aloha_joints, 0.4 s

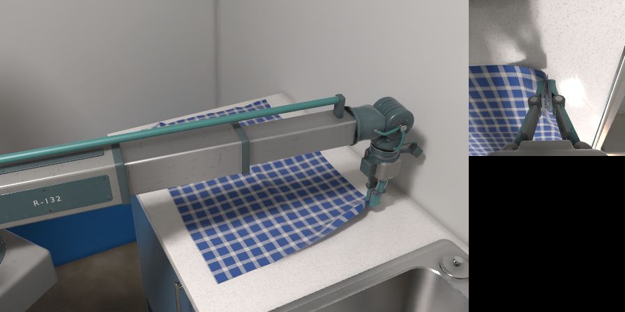R joints 44 91 213 213 0 -91 -7, 691 -612 961, 1 0 -100, -60 -80 -1, 2. Torso joints 681. Base. Camera -268 -745 1726, 72 38 -58, 47 -88 1
[0.764, 1.590, 0.213, 0.213, 0.005, -1.587, -0.114, 0.02, 0.681, 0.000, 0.000, 0.000]

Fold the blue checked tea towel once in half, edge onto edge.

[0.715, 1.661, 0.214, 0.214, -0.004, -1.665, -0.066, 0.00, 0.681, 0.000, 0.000, 0.000]
